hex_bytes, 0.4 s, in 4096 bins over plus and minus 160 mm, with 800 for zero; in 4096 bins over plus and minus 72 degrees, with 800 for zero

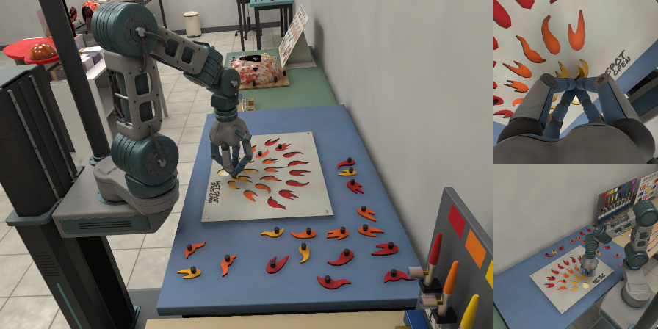R -90 583 912, 0 100 0, -97 0 22, 6, tips 0 -12 157, 13 0 157, 0 13 157, -12 0 157. Base. Camera 642, -5 53 85, 100 9 0

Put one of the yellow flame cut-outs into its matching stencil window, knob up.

8858448497F97F9727FFF800800800800800800800800800800800800800800800
